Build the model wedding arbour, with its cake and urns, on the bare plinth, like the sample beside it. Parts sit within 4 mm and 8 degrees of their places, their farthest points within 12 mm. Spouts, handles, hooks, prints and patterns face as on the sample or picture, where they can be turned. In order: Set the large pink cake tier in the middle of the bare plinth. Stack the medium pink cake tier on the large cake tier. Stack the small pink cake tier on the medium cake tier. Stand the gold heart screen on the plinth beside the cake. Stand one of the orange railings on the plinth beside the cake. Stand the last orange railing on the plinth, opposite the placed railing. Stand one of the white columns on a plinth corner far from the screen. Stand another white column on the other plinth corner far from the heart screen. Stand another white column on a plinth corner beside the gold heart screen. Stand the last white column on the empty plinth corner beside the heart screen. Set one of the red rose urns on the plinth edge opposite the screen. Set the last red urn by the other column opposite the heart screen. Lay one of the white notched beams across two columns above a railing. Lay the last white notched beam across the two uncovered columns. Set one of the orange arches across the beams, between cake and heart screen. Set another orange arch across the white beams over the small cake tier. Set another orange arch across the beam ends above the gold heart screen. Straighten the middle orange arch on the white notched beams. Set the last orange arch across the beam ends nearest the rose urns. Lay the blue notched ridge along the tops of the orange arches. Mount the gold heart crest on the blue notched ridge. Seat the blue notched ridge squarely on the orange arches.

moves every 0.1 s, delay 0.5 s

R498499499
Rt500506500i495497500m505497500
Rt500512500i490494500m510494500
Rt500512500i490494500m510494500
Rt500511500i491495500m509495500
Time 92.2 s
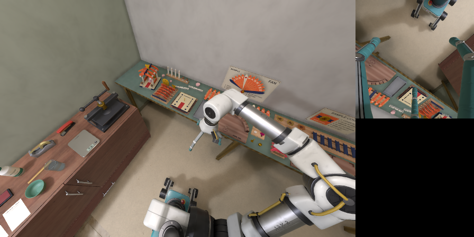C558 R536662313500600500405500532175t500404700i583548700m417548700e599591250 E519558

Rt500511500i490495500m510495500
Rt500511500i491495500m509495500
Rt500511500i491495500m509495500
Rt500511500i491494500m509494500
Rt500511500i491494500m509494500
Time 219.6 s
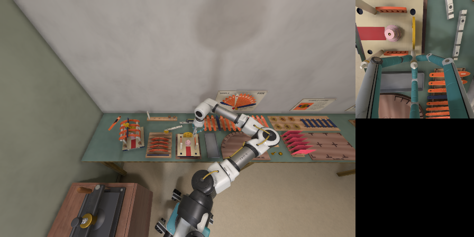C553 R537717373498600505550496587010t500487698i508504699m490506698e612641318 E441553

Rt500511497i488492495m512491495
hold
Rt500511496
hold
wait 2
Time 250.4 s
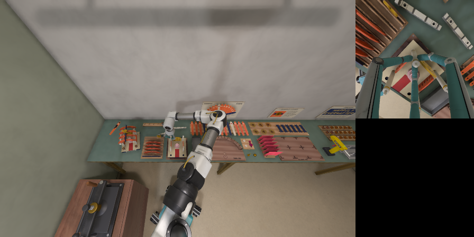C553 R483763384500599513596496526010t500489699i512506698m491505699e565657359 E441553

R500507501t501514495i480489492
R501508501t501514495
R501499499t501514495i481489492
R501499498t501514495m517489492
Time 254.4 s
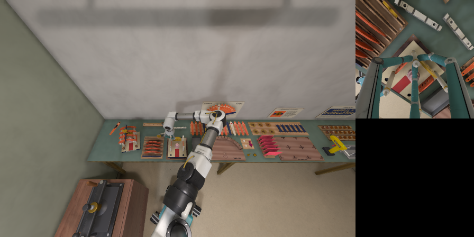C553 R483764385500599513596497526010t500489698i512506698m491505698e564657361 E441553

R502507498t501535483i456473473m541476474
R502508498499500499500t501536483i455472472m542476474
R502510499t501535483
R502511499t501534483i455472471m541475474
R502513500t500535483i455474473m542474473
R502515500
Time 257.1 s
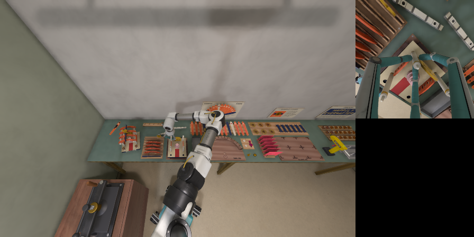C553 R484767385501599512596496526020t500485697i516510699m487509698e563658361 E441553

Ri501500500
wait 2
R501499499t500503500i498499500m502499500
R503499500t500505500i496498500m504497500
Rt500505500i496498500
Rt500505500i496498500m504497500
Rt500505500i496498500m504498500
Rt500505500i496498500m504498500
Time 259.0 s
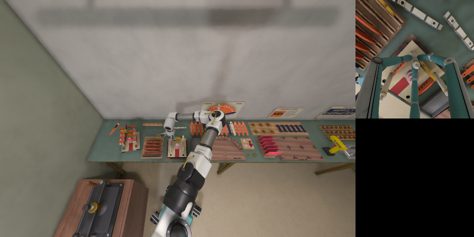C553 R484767385501599512596496526011t500488699i511507699m491506699e564658361 E441553

hold
R499500498t500512496i484490493m515491493
R498501498
Ri483490493m516491493
Rt500513496i482489492m517490493
Rt500515495i480487491m519488492
Ri479487490m519488491
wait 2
R498499498
R497499498t500511496i485490494m515491494
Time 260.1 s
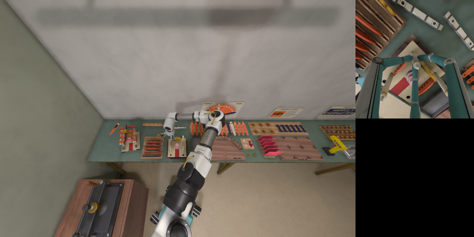C553 R484767386501599512596496526010t500489699i511507699m491506699e563658361 E441553

R497498498t500504499i495497498m505497498
Rt500499500i501500500m499500500
Ri501500500m499500500
Rt500498500i501500500m499500500
Rt500497500i502500500m498500500
Rt500495500i504501500m496502500
Rt500495500m495502500
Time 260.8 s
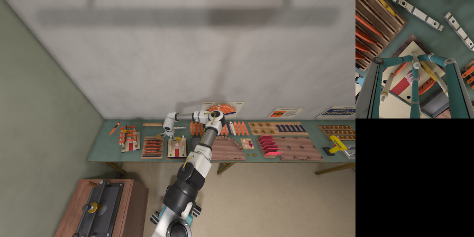C553 R483767385501599512596496526013t500488699i512509699m490508699e563659361 E441553

Rm496501500
Rm498500500
hold
hold
R501492498
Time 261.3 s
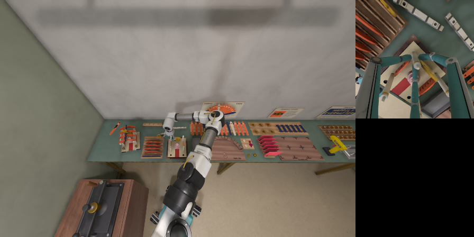C553 R483767385501599512596496526021t500484699i515509700m486509699e563659361 E441553

R501483498t500499501
R500471498
R500464498t500496500i503501500m497502500
R499465500500499500500t500494500i506503500m494503500
R499470505500497500500i505503500m495503500
R496480517499495499500
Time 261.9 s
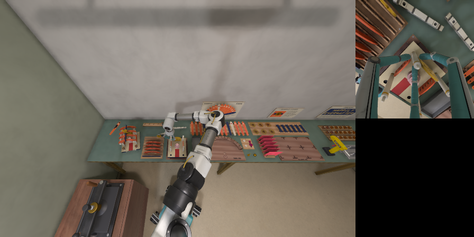C553 R483766385501599512596496526025t500482699i516510700m484510699e563658361 E441553

R492488530498492499500
R488498544498489499500
R486504553498487499500
R485510557498485499500
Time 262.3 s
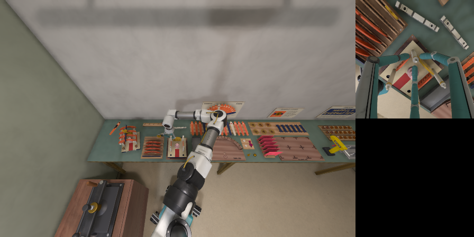C553 R483755386501599513596496527034t500476700i520512700m480512699e566655359 E441553

R485512559498485499500
R485514559498485499500
R485515558498485499500
R485518556498484499500
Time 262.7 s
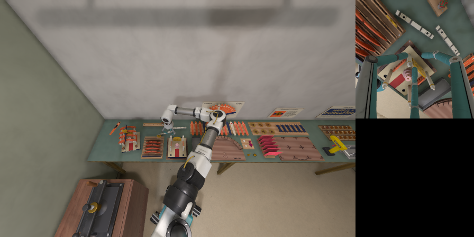C553 R480752394500599511594496534038t500475700i522513700m478513699e563658361 E441553

R486522553499485499500
R489525543499487500500
R492526532500489500500
R496523520500491500500
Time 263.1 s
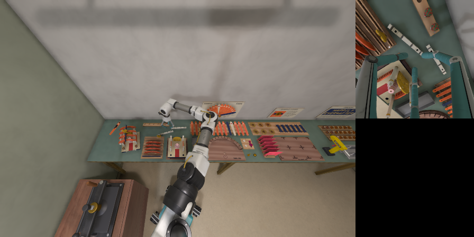C553 R475756414500600507587496550038t500475700i522513700m478513699e552667366 E441553

R498519510501493500500
R499511504
R500505500
hold
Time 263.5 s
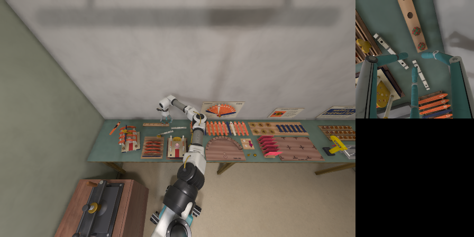C553 R470763432500600503577498564038t500475700i522513700m478513699e537677369 E441553

R501499498500500500500
hold
hold
hold
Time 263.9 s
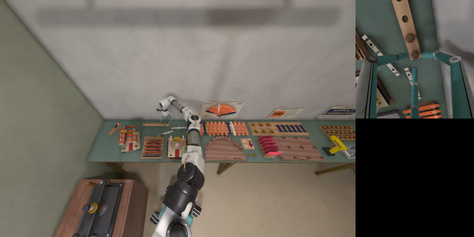C553 R469771437500600503571498571038t500475700i522513700m478513699e530681369 E441553

hold
R500498498
hold
R500497497
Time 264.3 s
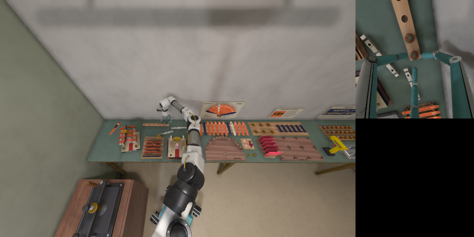C553 R469771438500600503570498571038t500475700i522513700m478513699e529682370 E441553

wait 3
R501504499
R501509500500500499500
R500514499
R500516499t500503500i497498500m502499500
R500514498t500506500i495497500m504498500
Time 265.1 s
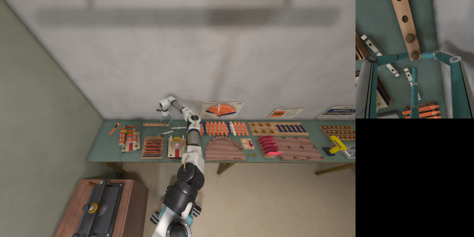C553 R469771437500600503570498571038t500475700i522513700m478513699e530681370 E441553

R501511499
R500506498t500506500i495497500m504498500
Rt500506500i495497500m504497500
Rt500506500i495497500
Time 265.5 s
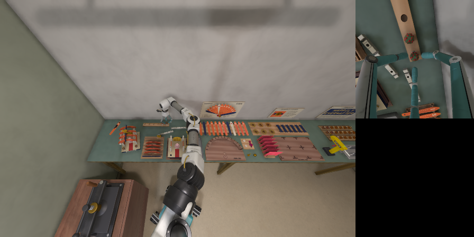C553 R469775438500600503570498571038t500475700i522513700m478513699e528683369 E441553

Rt500502499i498499499m501499499
Rt500506497i492495496m507496497
Rt500511496i486491494m513492495
Rt500513496i484490494m516491495
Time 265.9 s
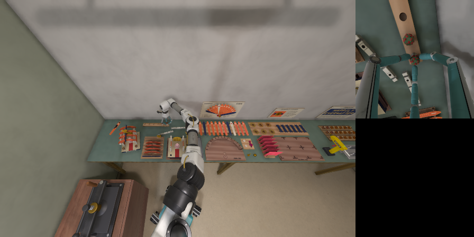C553 R469779438501600503570498571025t500482700i516509700m483510699e527685369 E441553

R501497498m516491495
R501491498
R501484498
R502476495500499500500
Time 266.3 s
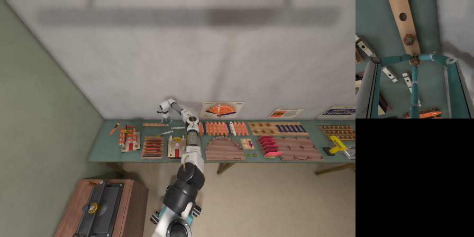C553 R469779438501600503570498571022t500484699i515509699m484510699e527685369 E441553

R504471491500498500500
R509468482500496500500
R514468471500495500500
R520469458500494500500
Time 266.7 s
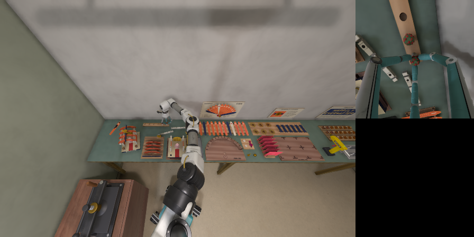C553 R469778438501600503570498571021t500485699i515509699m484510699e527685369 E441553

R524471449500493501500
R527474443499493500500
R528477441499493500500
R528478440498493500500
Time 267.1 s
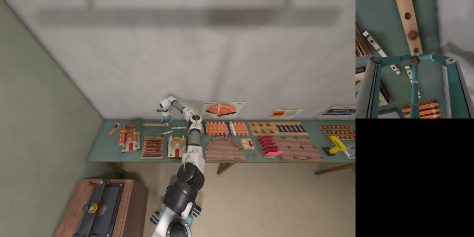C553 R472768433501600503568497574021t500485699i515509699m484510699e536679369 E441553

R528479440498493500500
R529479440499492500500e538461478
R529480441499492500500
R528479441499492500500
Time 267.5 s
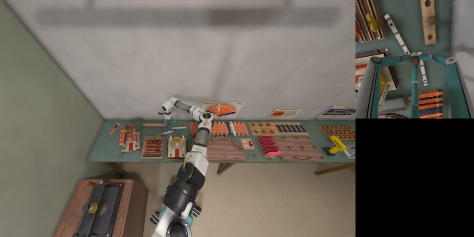C553 R479760419500600504562497578021t500485699i515509699m484510699e549670366 E441553

R529479441498493500500
R528479440499493500500
R529480440499493500500
R528481440499493500500e529467463
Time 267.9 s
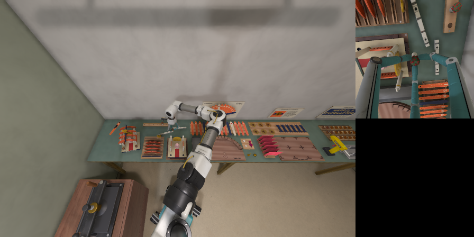C553 R488753399500600504555497583021t500485699i515509699m484510699e564656360 E441553

R528482441499493500500e528470461
R527489443499493500500e525475462
R525497447499493500500
R521509456499494500500
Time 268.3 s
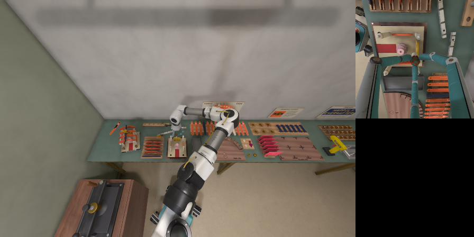C553 R499746378499600504547497588021t500485699i515509699m484510699e578639348 E441553

R515518466499495500500
R510527477499495500500
R506533484499495500500
R504539490500495500500
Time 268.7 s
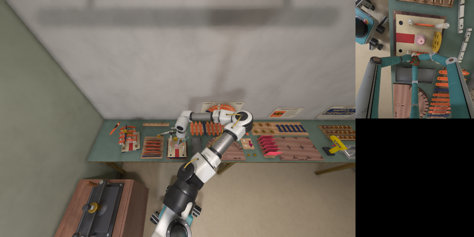C553 R507742361499600504540497592021t500485699i515509699m484510699e585632338 E441553

R502544494500495500500
R500546497500495500500
R500544498500495500500e487526524
R499536498e489522520
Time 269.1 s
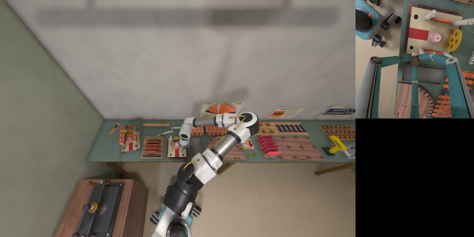C553 R512748351498600503534498594021t500485699i515509699m484510699e588628333 E441553

R500526499501497500500
R499515498
hold
hold
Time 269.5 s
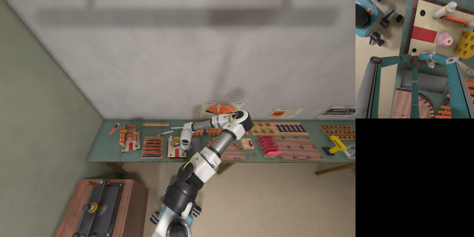C553 R513763349498600503529498596021t500485699i515509699m484510699e584633340 E441553

R500499499
hold
hold
hold
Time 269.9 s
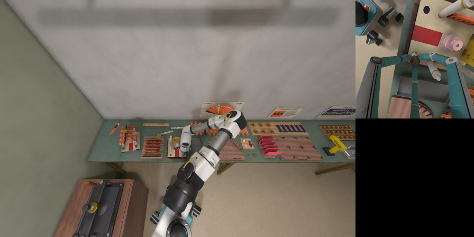C553 R513773348498600503526498597021t500485699i515509699m484510699e580640345 E441553

hold
R499500499
hold
hold
R499499499
Rm516490494
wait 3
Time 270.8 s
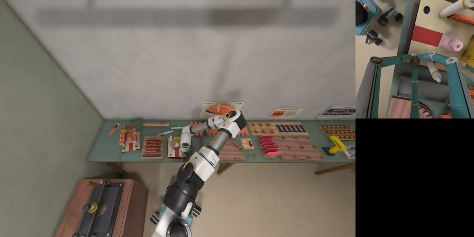C553 R513773349498600503525497597021t500485699i515509699m484510699e580640346 E441553

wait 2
R500500499499500501500
R501500499498500503500
R502501499498501505500
R502501499498501506500
R502502499498501506500
R502501499498500506500
R502502499498500505500
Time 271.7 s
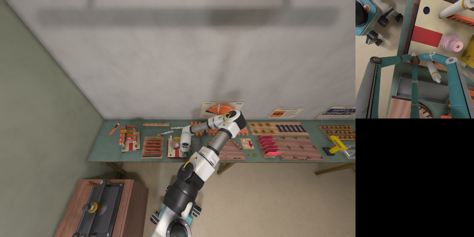C553 R513773349497600503525498597021t500485699i515509699m484510699e580640346 E441553

R501501499499500505500
R501502499499500506500
R501501500499500506500
R502501499498501506500
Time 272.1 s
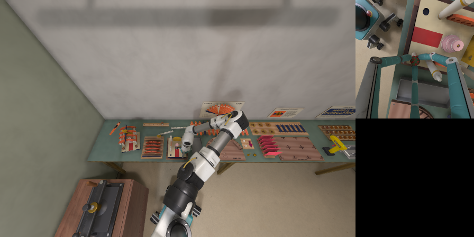C553 R513774349491600500526502596021t500485699i515509699m484510699e582638344 E441553

R501501499498501506500
R501502499498501505500
R501502499498500505500
hold
